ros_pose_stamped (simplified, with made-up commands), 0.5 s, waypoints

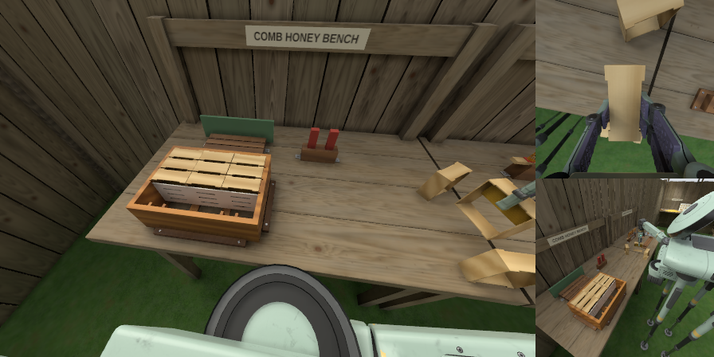R 537 -516 182, 0 0 -100, 22 -98 0, 39. Base. Head 8 49. Camera 233 11 519, 65 9 -75, 14 -99 0
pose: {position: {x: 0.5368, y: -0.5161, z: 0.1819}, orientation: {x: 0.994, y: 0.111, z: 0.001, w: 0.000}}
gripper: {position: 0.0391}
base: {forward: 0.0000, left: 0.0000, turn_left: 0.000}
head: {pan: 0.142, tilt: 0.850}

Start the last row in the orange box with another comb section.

pose: {position: {x: 0.5321, y: -0.4272, z: 0.2586}, orientation: {x: 0.984, y: 0.180, z: 0.010, w: 0.000}}
gripper: {position: 0.0358}
